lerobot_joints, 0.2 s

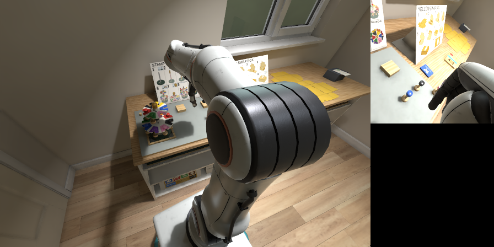R joints 11 -4 109 -60 80 62, 511 -208 236, 0 2 -100, 11 -99 -2, 21, tips 21 37 177, 21 97 178, 9 61 105, -14 57 93, -30 55 85. Torso joints 400. Camera 13 121 688, 62 -31 -72, -44 -90 0
{"j1.pos": 11.2, "j2.pos": -3.8, "j3.pos": 108.6, "j4.pos": -60.1, "j5.pos": 80.0, "j6.pos": 61.9, "grip.pos": 16, "thumb_x.pos": 21.3, "thumb_y.pos": 36.6, "thumb_z.pos": 176.5, "index_x.pos": 21.5, "index_y.pos": 97.0, "index_z.pos": 178.3, "middle_x.pos": 8.9, "middle_y.pos": 61.5, "middle_z.pos": 105.2, "ring_x.pos": -13.9, "ring_y.pos": 57.3, "ring_z.pos": 93.5, "little_x.pos": -30.1, "little_y.pos": 55.3, "little_z.pos": 84.7, "t1.pos": 400.5}

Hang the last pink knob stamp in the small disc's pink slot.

{"j1.pos": 17.4, "j2.pos": -3.2, "j3.pos": 110.1, "j4.pos": -58.7, "j5.pos": 73.2, "j6.pos": 61.1, "grip.pos": 16, "thumb_x.pos": 21.4, "thumb_y.pos": 36.7, "thumb_z.pos": 176.5, "index_x.pos": 21.9, "index_y.pos": 96.7, "index_z.pos": 177.5, "middle_x.pos": 8.8, "middle_y.pos": 61.7, "middle_z.pos": 105.6, "ring_x.pos": -13.9, "ring_y.pos": 57.4, "ring_z.pos": 93.2, "little_x.pos": -29.8, "little_y.pos": 55.3, "little_z.pos": 84.7, "t1.pos": 400.4}
